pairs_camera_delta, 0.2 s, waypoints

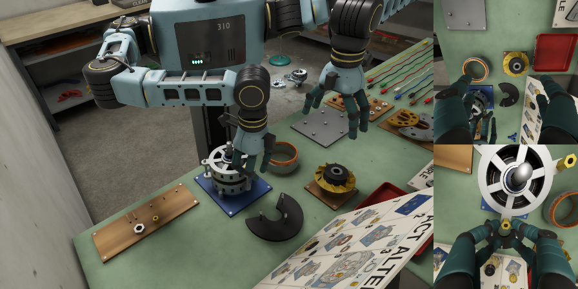R 86 59 669, 9 75 65, 64 -54 54, 16, tips 18 -16 132, 19 16 131, -19 16 131, -19 -16 131. L 266 -62 638, 9 76 65, 59 49 -65, 110, tips 19 63 131, 19 -63 131, -19 -63 131, -19 63 132. Base. Camera 611, -9 -76 -65

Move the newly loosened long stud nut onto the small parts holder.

R: position x=-8 y=+4 z=-4 rotation rx=+2.2 ry=+22.2 rz=+19.6 grip=-9 thumb thumb_x=+0 thumb_y=+5 thumb_z=+0 index index_x=+0 index_y=-4 index_z=+0 middle middle_x=+0 middle_y=-5 middle_z=+0 ring ring_x=+0 ring_y=+4 ring_z=+0 | L: position x=+0 y=+0 z=+0 grip=-1 thumb thumb_x=+0 thumb_y=+1 thumb_z=+0 index index_x=+0 index_y=-1 index_z=+0 middle middle_x=+0 middle_y=-1 middle_z=+0 ring ring_x=+0 ring_y=+1 ring_z=+0 | base forward=+0 left=+0 turn_left=+0.0
